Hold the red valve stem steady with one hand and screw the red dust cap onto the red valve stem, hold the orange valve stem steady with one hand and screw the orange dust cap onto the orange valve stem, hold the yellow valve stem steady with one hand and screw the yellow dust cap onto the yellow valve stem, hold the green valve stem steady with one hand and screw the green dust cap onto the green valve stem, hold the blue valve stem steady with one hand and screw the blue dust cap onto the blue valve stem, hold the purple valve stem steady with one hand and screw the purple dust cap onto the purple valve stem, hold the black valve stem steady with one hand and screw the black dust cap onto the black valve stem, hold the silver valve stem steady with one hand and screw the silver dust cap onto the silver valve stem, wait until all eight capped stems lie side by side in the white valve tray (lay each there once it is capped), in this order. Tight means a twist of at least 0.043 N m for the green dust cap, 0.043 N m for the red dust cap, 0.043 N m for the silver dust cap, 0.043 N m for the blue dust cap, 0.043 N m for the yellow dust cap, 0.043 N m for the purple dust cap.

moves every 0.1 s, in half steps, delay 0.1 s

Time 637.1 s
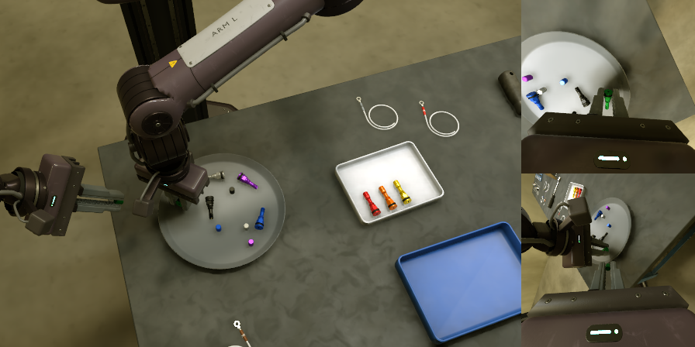C561 R447679336569568523474554420009e346600369 L467698345500600500409500542015e525600381

R546496518437438479500 L511464506499474508500
R549496519429432477500 L521478508497454516500
R553496520425428477500 L531490510499432526500
R553496520425426475500 L539494511502414535500
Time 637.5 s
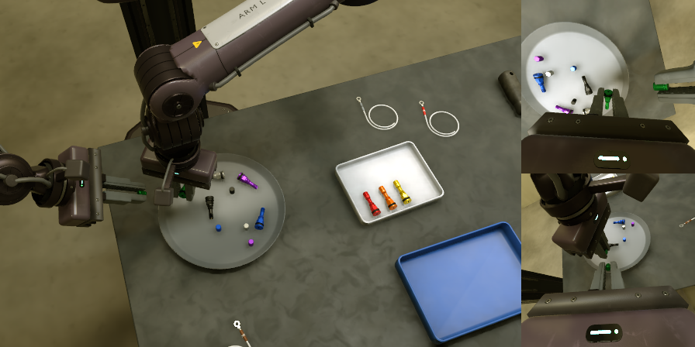C561 R458678340569568523527505404009e351598364 L471693346488599497401488508015e539601385

R552496517425428475500 L540496513509408540500e612546565
R551496519427430477500 L540496513515406543500e606550578
R549496521438440481500e542482471 L540494513520406546500e593556585
R549494519452454483500e544484471 L540494513528408548500e581552592
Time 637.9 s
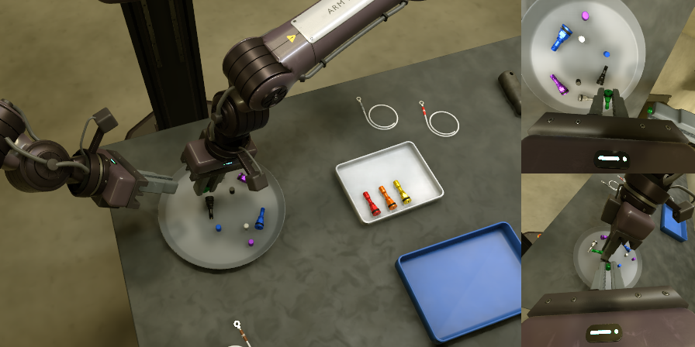C561 R469678343569568523566453442009e359595358 L480692348462592488429462440015e563612402

R550496517470470489500 L543492512536412551500e566544595
R551496519485486495500 L542494514540416552500e554540595
R551496519494496499500 L544492514544422552500e543532591
R549496519498498500500 L545492512546430551500
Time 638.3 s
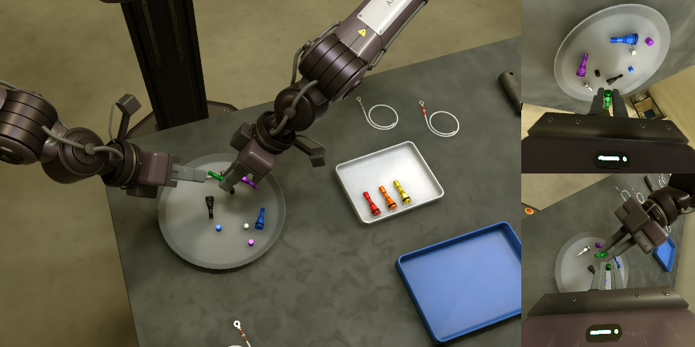C561 R481677347569568523571442460009e368593353 L490691351438576480498473404015e576621424

R546498516 L543492512539448541500
R540500515 L540496513529464530500
R528504511 L533496510517480517500
R519506507 L523498508507492507500
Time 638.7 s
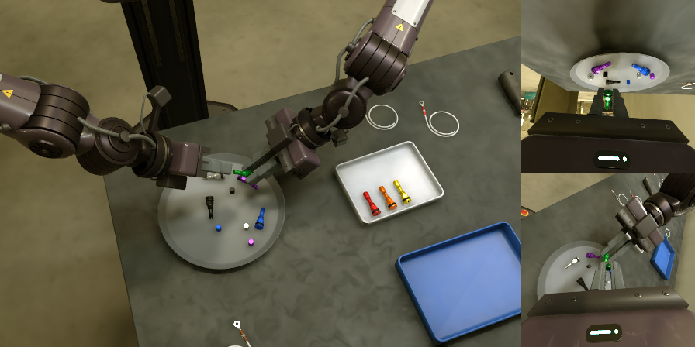C561 R490678350569568523571442460009e375594349 L499690353428565476531499405015e580623436

R511504506 L511500506
R505504505 L504498503
hold
hold
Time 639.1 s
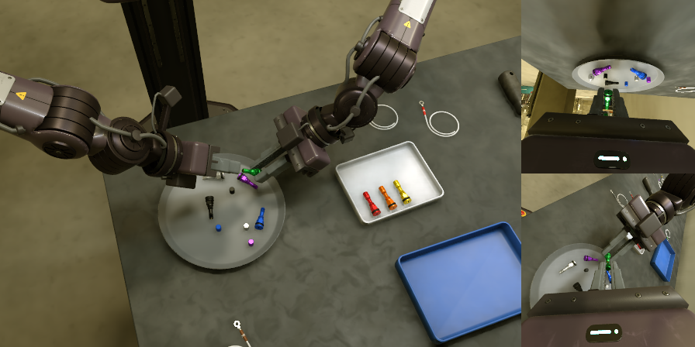C561 R492679351569568523571441460009e377595348 L501690354427564476532500405015e580622438

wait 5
R496500501 L496500501
hold
hold
hold
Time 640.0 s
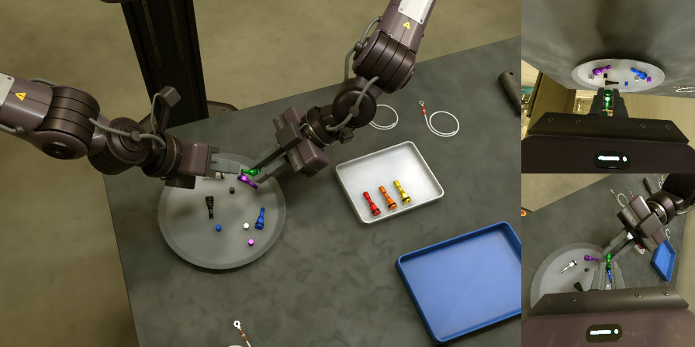C561 R492679351569568523571441460009e377595348 L500690353427564476532500405015e580623437

R502502502
R504506503502500500500
R508508503
R509510504
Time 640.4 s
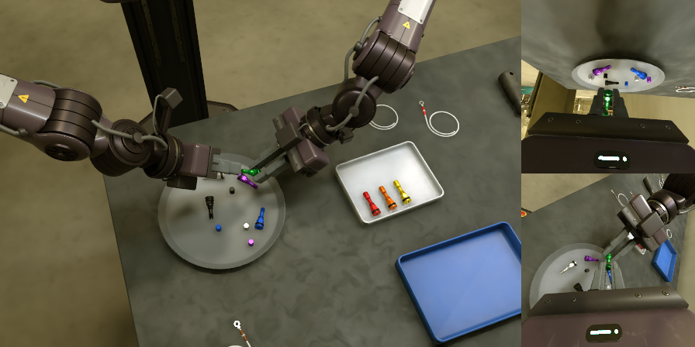C561 R493680351569568524571442460009e378596348 L500690353427564476532500405015e580623437

R508508503500500498500
R506504503
R504504503
R504504503
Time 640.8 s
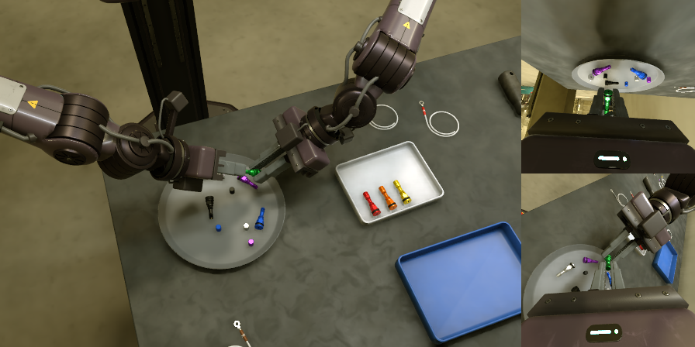C561 R494682351570567524570442460009e380598347 L500690353427564476532500405015e580623437

R503504505
R502502502
hold
R500500502506504503500
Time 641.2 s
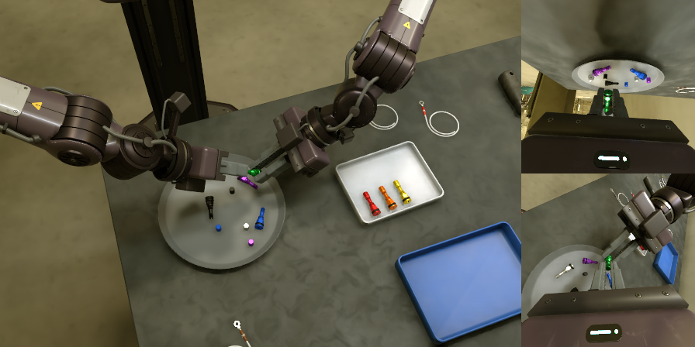C561 R495683352570568524571442460009e381598347 L501690354428565476532500405015e580623437

R500500502534534512500
R500500502565564522500
R500500502579576526500
R500500502580578528500
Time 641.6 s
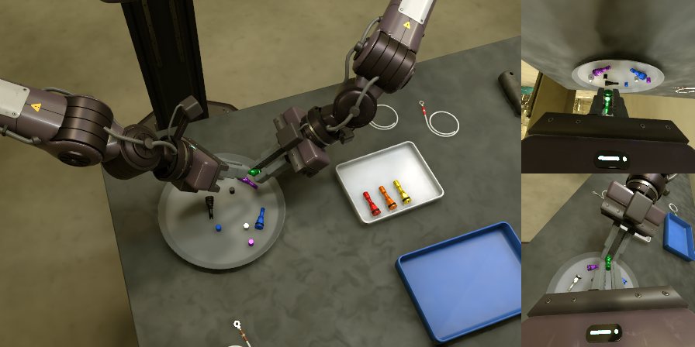C561 R495683352569568525551478417009e379603347 L501690354428565476532500405015e580623437

R500500502580578528500e496528501
R499500504581580526500
R499500504581580526500
R500500502580578528500
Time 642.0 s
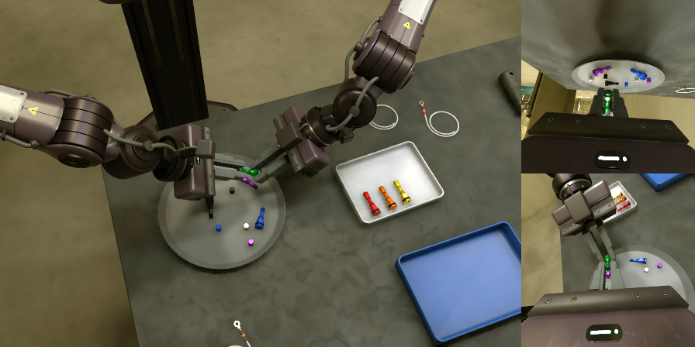C561 R495683352570567524492541409009e376609348 L501690354428565476531500405015e580623437

R500500502580578528500e504522501
R501502504578578528500
R501502504579578526500
R499500504581578526500
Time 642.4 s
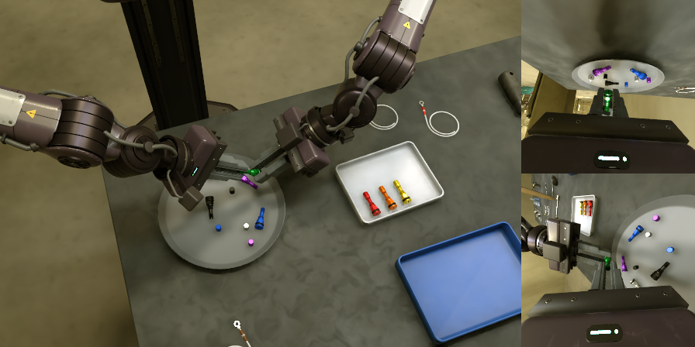C561 R495683352570568524439573469009e375615349 L501690354428565476531500405015e580622437

R499500504581576526500
R500500502580578528500
R502500502580578528500e504520503
R501500504581578526500
